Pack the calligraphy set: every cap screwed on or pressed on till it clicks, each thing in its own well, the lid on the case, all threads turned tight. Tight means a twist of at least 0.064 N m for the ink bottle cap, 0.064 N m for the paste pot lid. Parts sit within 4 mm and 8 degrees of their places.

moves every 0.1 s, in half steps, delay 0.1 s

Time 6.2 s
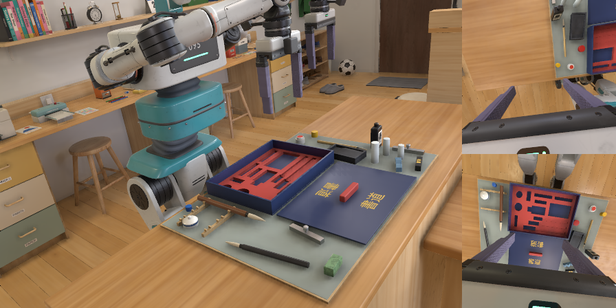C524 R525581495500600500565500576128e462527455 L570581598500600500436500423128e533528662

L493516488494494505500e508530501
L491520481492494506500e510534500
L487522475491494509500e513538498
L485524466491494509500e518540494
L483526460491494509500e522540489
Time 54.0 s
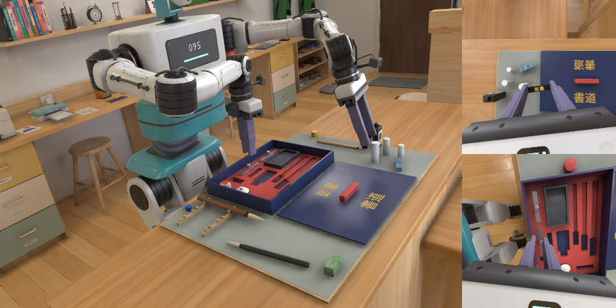C524 R496625521501600501552500415019e464555455 L579617502526595484448500415059e564546587

R438500431498536501500 L395512512501506502500
R436502433498536501500 L395514512501506502500e497500490
R436502433498536501500 L395514512501506502500e497500482
R438500431500536503500 L395514512501506502500e497504475
R438500431500534503500 L395514512501506502500e493508470
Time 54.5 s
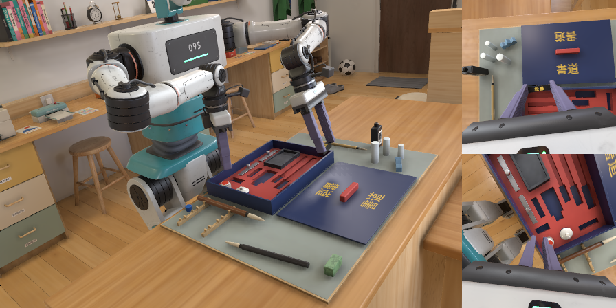C524 R479625502501600500520500402019e441555439 L551620506525595483443500418059e563547586

R437502434500534500500 L397514511501506502500e491508460
R437504434500536500500 L395514509501506502500
R439508433498536501500 L395514512501506502500
R442516434498534501500 L395512512500506500500
R449524443500530503500 L402516512500506500500
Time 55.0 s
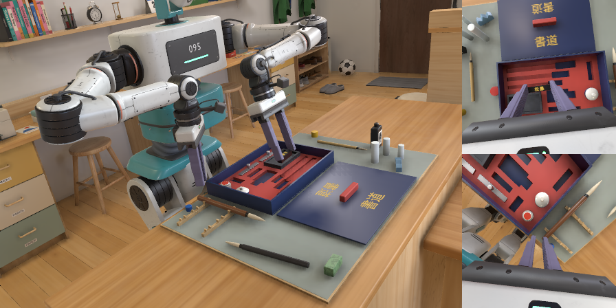C524 R462627483501600500486500401019e409554432 L522624509524595482439500421059e560549574

R457528455498524501500 L411522510
R473528470500516500500 L427526509500504503500
R487522485500508500500 L448526506e478514466
R495514494 L471522504e486510481
L488518501500502500500
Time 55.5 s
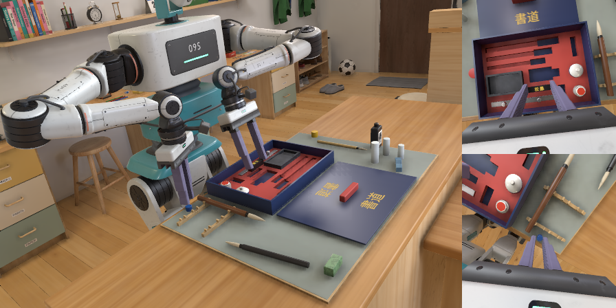C524 R453633475500600500470501405019e390555435 L502630511523595481436500423059e552555560

L497512500
hold
L500500500
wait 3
R500500500500500500510
R500502500 L500502500
L500504500
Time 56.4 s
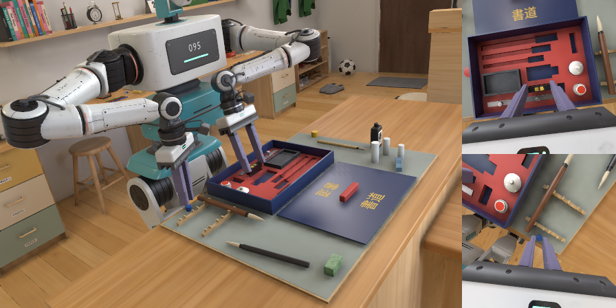C524 R453634474500600500470500405019e390555435 L501632511523595481436500424059e551557559

R502504499 L500508500
R502506499 L500510500
R502506499 L500514500
R500508500498500501500 L500512500
R500512500 L500508500
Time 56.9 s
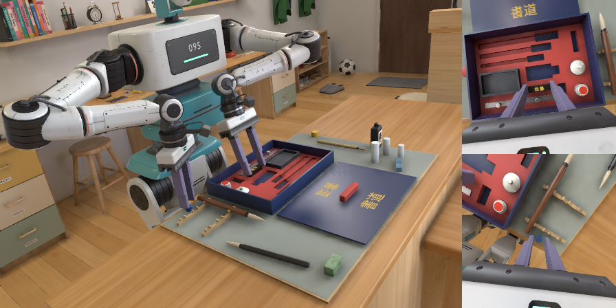C524 R454635474500600500470500405029e390555435 L501635511523595481436500424059e551558559

R502516499
R502516499
R500512500
R500508500
hold
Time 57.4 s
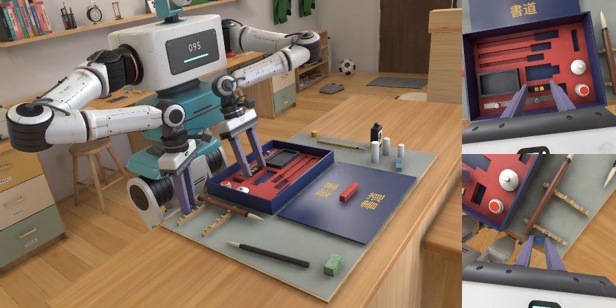C524 R454639474500600499470499405029e391557435 L501636511523595481436500424059e551559559

R500502500
hold
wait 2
R500500500500500500471 L500500500500498500510
L500500500500498500505
hold
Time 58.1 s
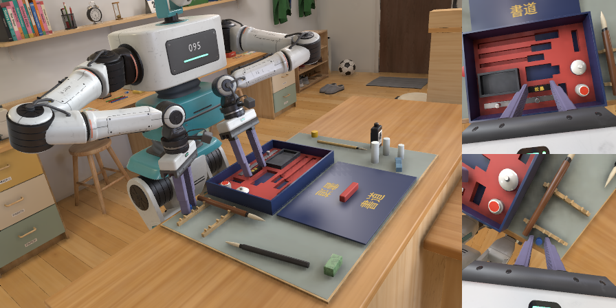C524 R454639474500600499470499405029e391557435 L501636511523595481436500423059e551559559

hold
hold
hold
R500494500 L500496500
R500486500 L500490500
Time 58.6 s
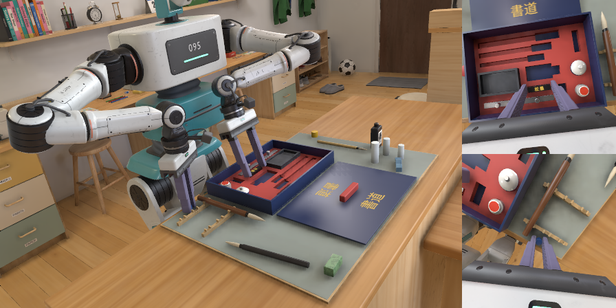C524 R454639474500600499470499405017e391557435 L501636511523595481436500423064e551559559

R506474501 L507480500500504500500
R515460504 L520472497503508500500
R533456511e542482489 L541472495504512502500
R552456517 L562476494506520501500
R570464521 L579482492506526501500
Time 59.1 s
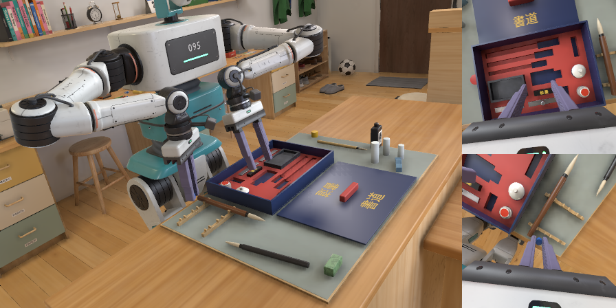C524 R459630476500600499470499405017e395554434 L507629511521596481430501428064e554554563

R584476523 L592488490507530502500
R592486525 L599490490508532501500e527474567
R593496526502500499500 L601490489507532500500e520476557
R581506523 L599492490506534501500e513484552
R563516519 L599494490506534501500
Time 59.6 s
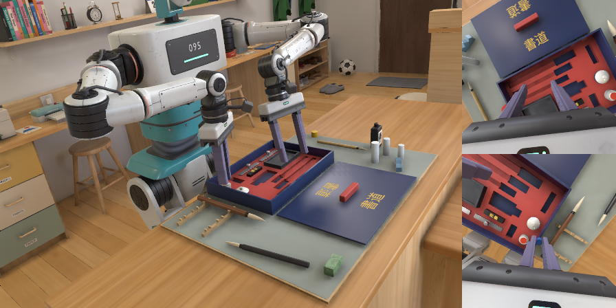C524 R482625482499600500470500405017e423554434 L533626508514597483413504451064e562547581

R541520512 L599492490506534501500
R521518505 L599492490504534502500
R507512500 L599492490504534502500
R501506502 L599494490503534500500
L599494490503534500500
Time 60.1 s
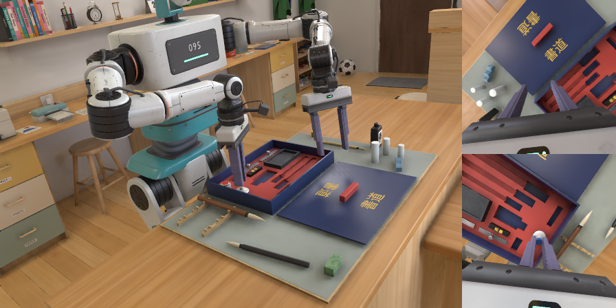C524 R490630484500600500470500405017e433557436 L561624505506599484402503481064e564547590

R500500500 L599494490503534500500
L599494490503534500500
L601494489501534502500e492500459
L596498489500532500500
L589508490499530498500
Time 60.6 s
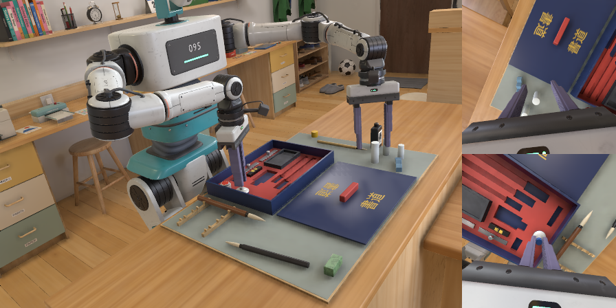C524 R490630484500600500470500405017e433557436 L588623502498599485401500513064e563548583

L569522492500524500500
L551532495502516499500
L529532496500510497500
L513528498
L506518501
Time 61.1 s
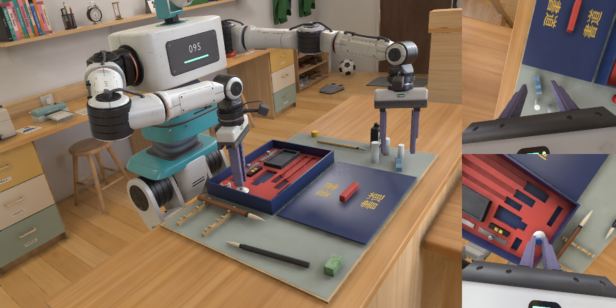C524 R490630484500600500470500405017e433557436 L602629501495599486405499530064e557554567

hold
hold
hold
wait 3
R500502497
R500504497
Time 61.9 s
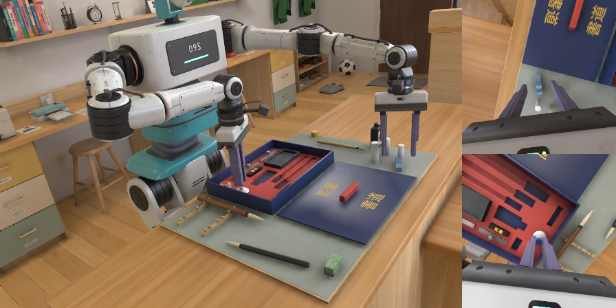C524 R490630484500600500470500405017e433557436 L602631501496599486404500530064e556555567

R502506499
R500508500
R500510500
R500512500e500498500
R500512500
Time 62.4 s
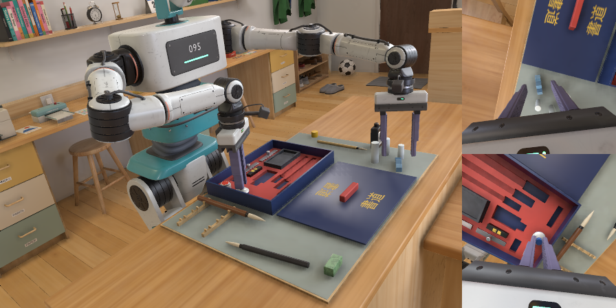C524 R490632484500600500470500405017e432558436 L602631501496599486404500530064e556555567

R500508500
R498506501
hold
R500502500
hold
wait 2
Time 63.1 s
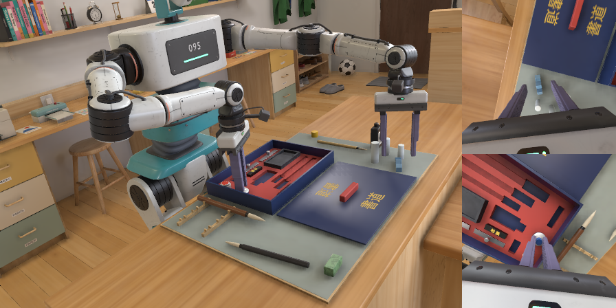C524 R490633484500600500470500405017e433558436 L602631501496599486404500530064e556555567

R500502500500500500510
R500502500500500500506
hold
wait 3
R500496500
R500492500
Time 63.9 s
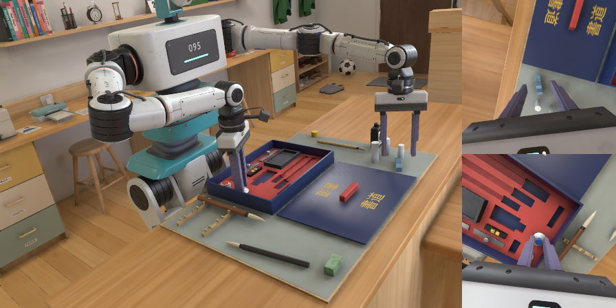C524 R490634484500600500470500405023e433558436 L602631501496599486404500530064e556555567

R500488500
R500486500
R500486500
R500488500
R500492500
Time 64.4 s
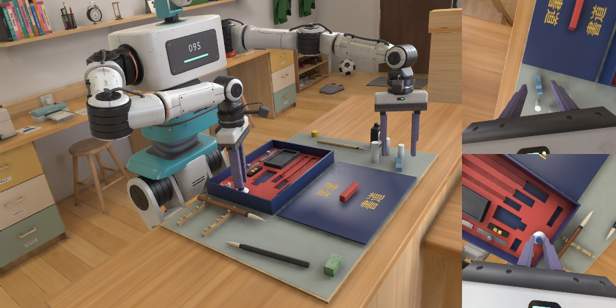C524 R490630484500600500470500405023e432557436 L602631501496599486404500530064e556555567

hold
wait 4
R500500500500500500477 L500500500500500500468
hold
hold
hold
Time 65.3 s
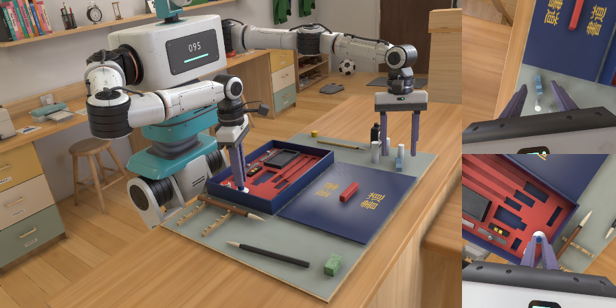C524 R490630484500600500470500405004e433556436 L602631501496599486404500530063e556555567

hold
hold
R500502500 L500502500
R500506500
R500512500 L502508499
R500514500 L502516499
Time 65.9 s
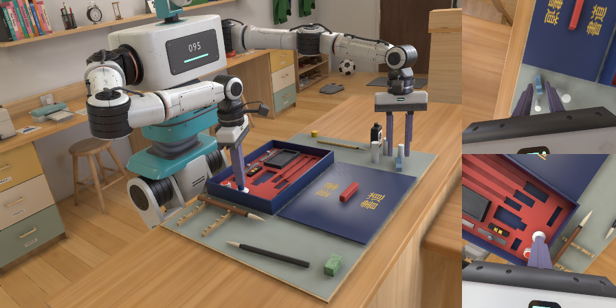C524 R490630484500600500470500405000e433557436 L602631501496599486404500529032e556555567

R500514500 L500522497
R500518500 L502526499
R498524501500500500500 L502524499
R498528501 L502516499
R497532500
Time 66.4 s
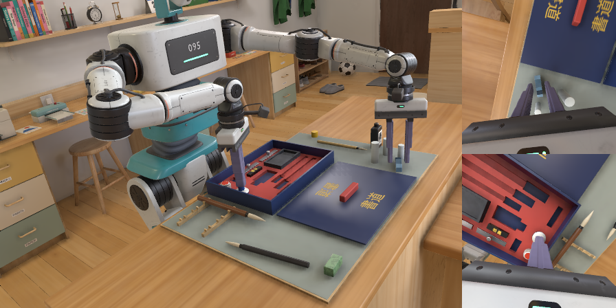C524 R490631484501600500470500405000e433557436 L602636501496599486404500530032e554558564

R497534500 L502504499
R497536500
hold
hold
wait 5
L504504495
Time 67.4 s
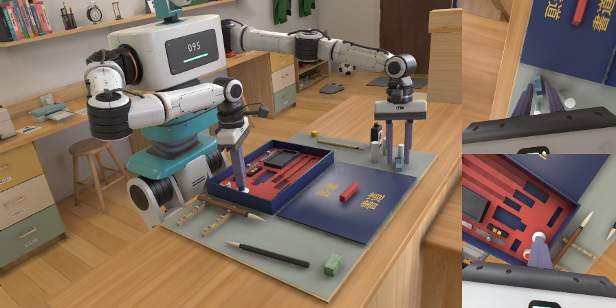C524 R490631484501600499470500405000e433557436 L602637501496599486404500530032e554559564

hold
L502504496
hold
hold
L500504497501500502468
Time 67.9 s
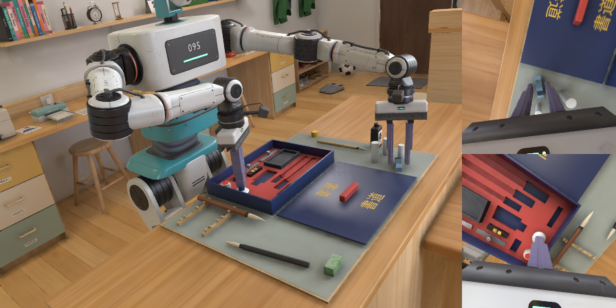C524 R490631484501600499470500405000e433557436 L603637501496599485404500529032e553559563

hold
hold
hold
hold
hold
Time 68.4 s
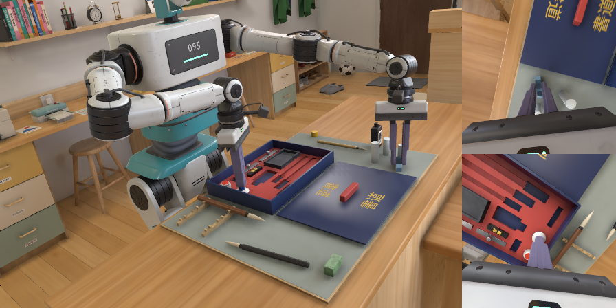C524 R490631484501600499470500405000e433557436 L602637500495599486404500530015e553559561

L503502498
R497532500 L503498498
R497526500 L500492497
R497514500 L491482494500496500500
R496500498 L476476490500492500500
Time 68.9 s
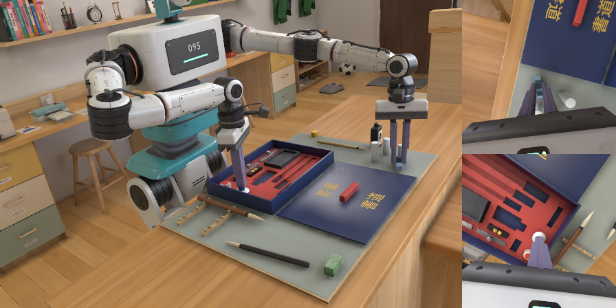C524 R490631484501600500470500405000e433557436 L602636500496599486404500529015e553558562

R491484491 L454472484500486500500
R487468482 L433472479500478500500e523472545
R480460465 L415476475498472501500
R471462447 L403482472500468503500
R461466432 L399486470500466503500
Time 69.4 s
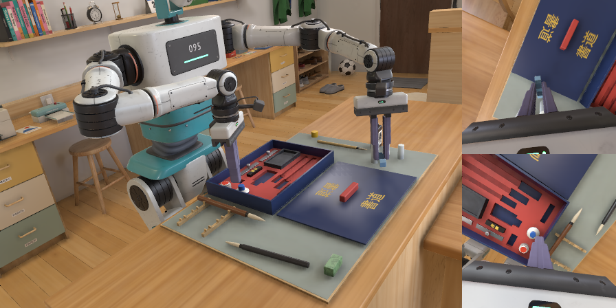C524 R487624479500600500470500405000e427554434 L586629495499599485400501510015e560552574

R455468421e419474490 L400486469501466502500
R453468418 L400486469501466502500
R453468418 L399486470501466502500
R453470418 L402488470500466503500
R453470418e461492504 L403486469498466501500e482482461
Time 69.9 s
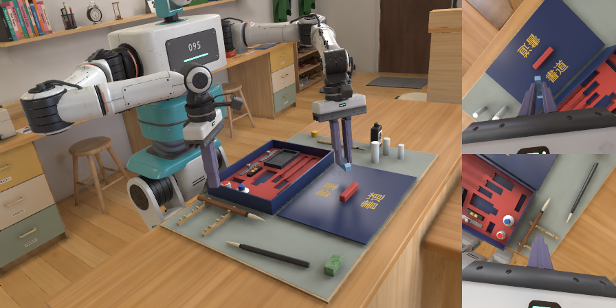C524 R474615457501600500470500405000e405549432 L558625487504599486402501478015e559548571

R457474425e441490511 L402490470500466500500e477484455
R463478435 L400494471501466502500e470490445
R471484454 L400496471500466503500e466492443
R483492470 L403500472498466501500e462492444
R492498486 L402502470500466500500
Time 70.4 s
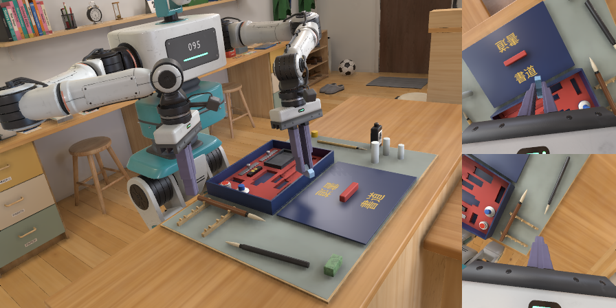C524 R464609440500600500470500405000e389546435 L531622479508599487415500448015e552544559

L402502470501466502500
L411508473498470501500
L425522478498474501500
L444534484500480500500
L465540489500488500500
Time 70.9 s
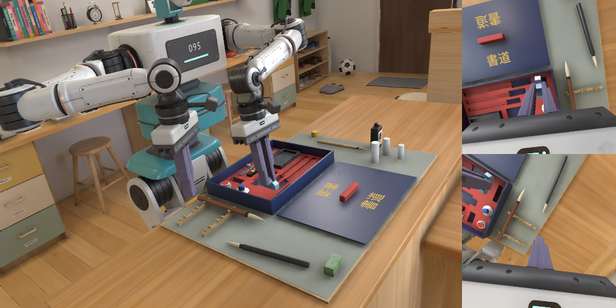C524 R464609439500600500470500405000e388546435 L507626472511599490432500426015e538546543

L484534495498494501500
L494524499
L500512500
R500500500
L500502500
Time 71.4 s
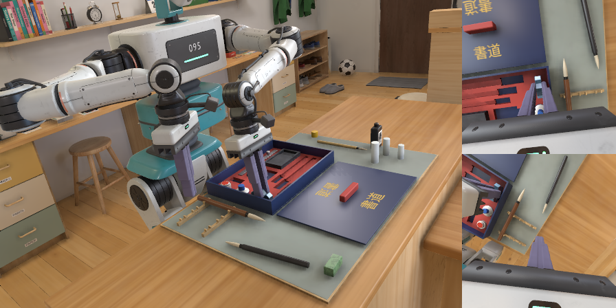C524 R464609439500600500470500405000e389546435 L504632471511599490436500423015e534550540

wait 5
L498498501
L497498502
hold
hold
hold
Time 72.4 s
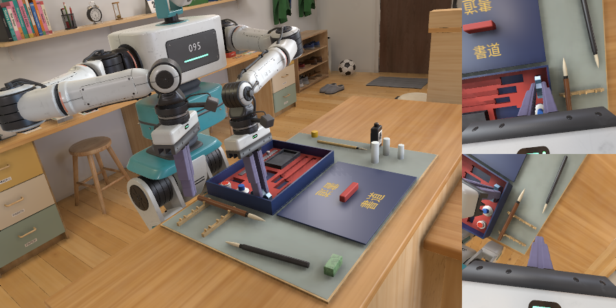C524 R464609439500600500470500405000e389546435 L503632471511599490436500424015e534550540

L498502501
L498504501
L498508501
L500510500
L500512500
L500512500
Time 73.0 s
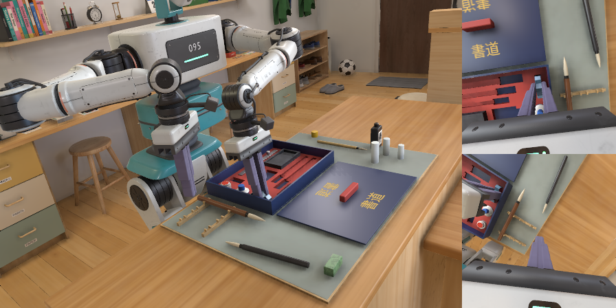C524 R464609439500600500470500405000e389546435 L503634471511599490436500424015e534551540

L500514500
hold
hold
L501512502
hold
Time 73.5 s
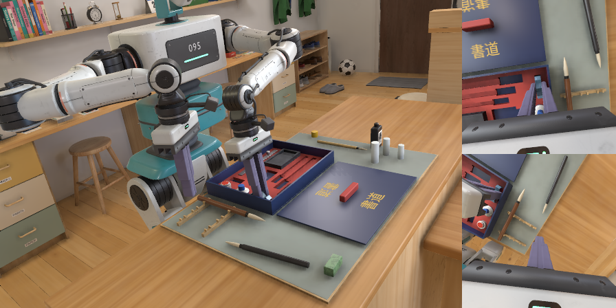C524 R464609439500600500470500405000e389546435 L503634471511599490435500424015e534552540

hold
L500502500e499492498
L500496500
L500494500
L502494499
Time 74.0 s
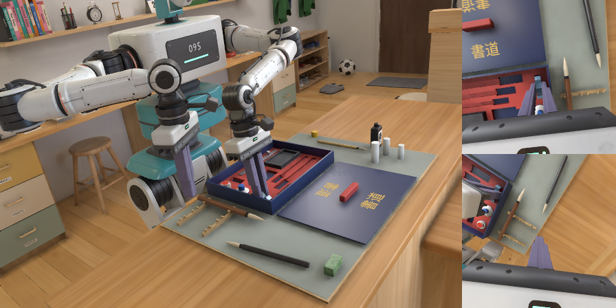C524 R464609439500600500470500405000e389547435 L503634471511599490436500424015e534551540

L503500500
L502504499
L500508500
L500508500
L500508500
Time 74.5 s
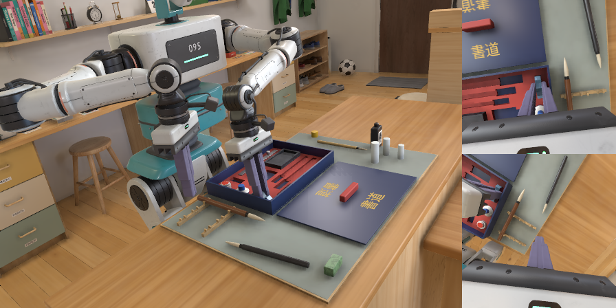C524 R464609439500600500470500405000e389546435 L504634471511599490436500424015e534551540

L500510500
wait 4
L500510500
hold
hold
L498504501
L498500501
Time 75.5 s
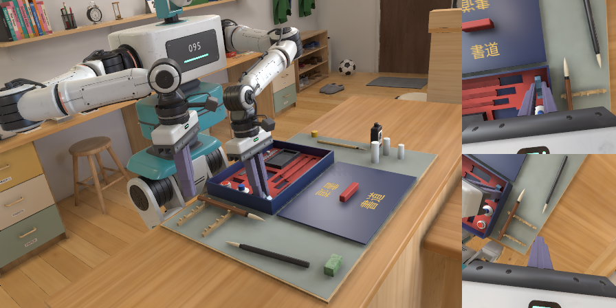C524 R464609439500600500470500405000e389546435 L504635471511599491435500424015e534551540

L499498498
hold
L502502499
hold
L504502502
L504502505
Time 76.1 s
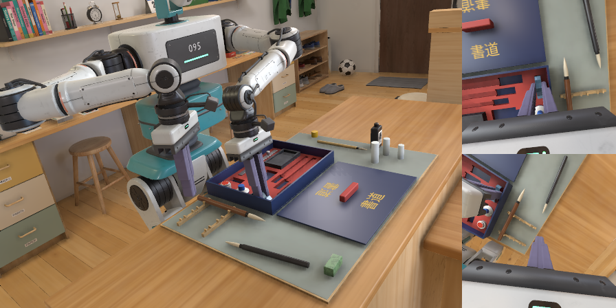C524 R464609439500600500470500405000e389546435 L503635471511599490436499424015e534551540

L501502504
L499502506502500499500
L496502505
L494502505
L492502503
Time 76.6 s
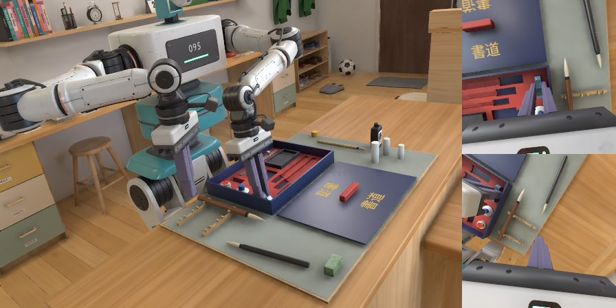C524 R464609439500600500470500405000e389546435 L504635471511599490436500423015e534551540

L491502501
L493502500
L494502499
L497500500
L499500498
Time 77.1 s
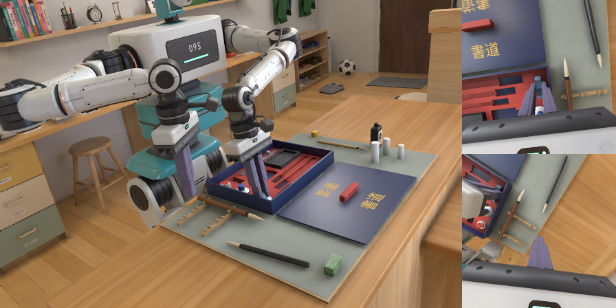C524 R464609439500600500470500405000e389546435 L504635471512599491436500423015e533551540

L500502500
L498504501
L500504503
L498504504
hold
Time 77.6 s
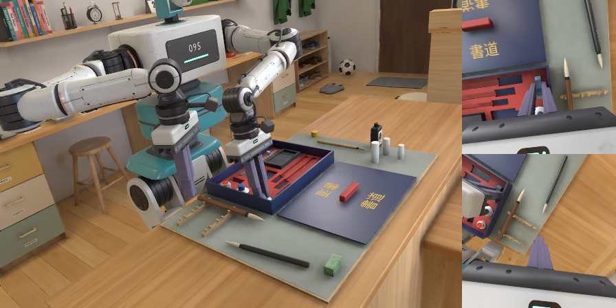C524 R464609439500600500470500405000e389546435 L504636471511599490436500423015e534552540

hold
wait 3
R500500500500500500531 L497502502500500500510
L497502502500500500508
hold
hold
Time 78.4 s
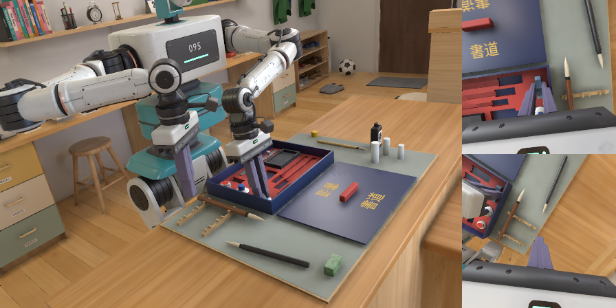C524 R464609439500600500470500405000e389546435 L503636471512599490436500423024e534552540

hold
hold
hold
hold
L500494500
L500486500
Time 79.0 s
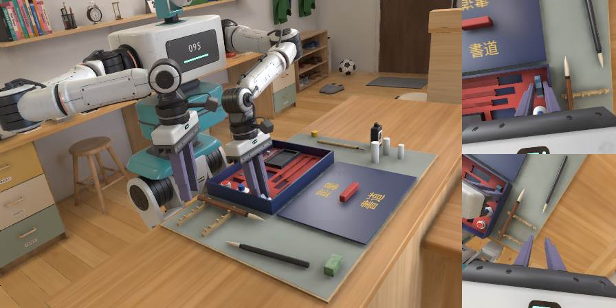C524 R464609439500600500470500405031e389546435 L503636471512599490436500423023e534552540

L507474502
L516464505
R504502502500502500500 L532462514501502502500
R511506509501504502500 L551466522504504502500e534476530
R523514518502510503500 L570474531504504502500e543480538
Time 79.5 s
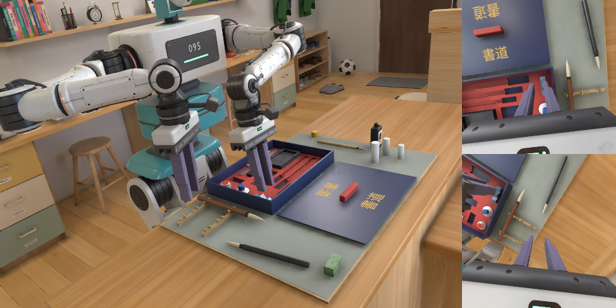C524 R464609439500600500469500405031e389547435 L508628473511599490435500424023e537548542

R536524529504516505500 L580484536504504502500e546486550
R547534537505520506500e565516487 L588490540502506503500e549492554
R553540543506522508500 L590490539505506504500e545494559
R557546545504524509500 L590488539505504504500e538496552
R556556546504524509500 L589490541504504502500e534498550
